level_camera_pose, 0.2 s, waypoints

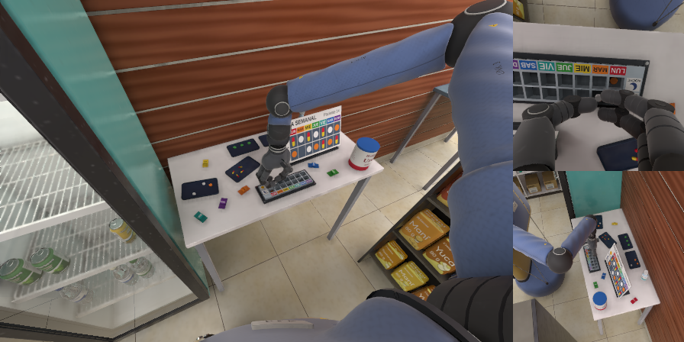R 71 662 544, 0 100 0, -92 0 -40, 2, tips 0 -14 159, 15 12 160, -15 10 159. Base. Camera 685, 0 74 67, 100 0 0
R518666386500600500408500460002t500500500i500500500m500500500 B500500500

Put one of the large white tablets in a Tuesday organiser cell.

R518666386500600500408500460001t500501500i500498499
